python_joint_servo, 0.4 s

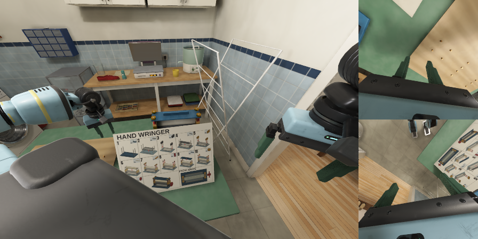R joints 102 29 -62 116 -76 115 -90, 346 -116 1193, 0 0 -100, 0 100 0, 110. L joints 82 95 -81 103 -91 81 -109, 321 568 987, -1 0 -100, -88 48 1, 43. Torso joints 504. Base. Head 27 40. Camera 107 39 1439, 68 35 -64, 45 -89 0
right.servo_j([1.778, 0.513, -1.085, 2.031, -1.321, 2.001, -1.564])
right.gripper.move(0.110)
left.servo_j([1.426, 1.650, -1.414, 1.805, -1.586, 1.406, -1.910])
left.gripper.move(0.043)
torso.move(0.504)
base.move(0.000, 0.000, 0.000)
head.move(0.471, 0.697)

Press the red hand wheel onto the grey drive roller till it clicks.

right.servo_j([1.773, 0.514, -1.088, 2.029, -1.324, 2.000, -1.567])
left.servo_j([1.460, 1.877, -1.581, 1.836, -1.562, 1.277, -1.960])
torso.move(0.505)
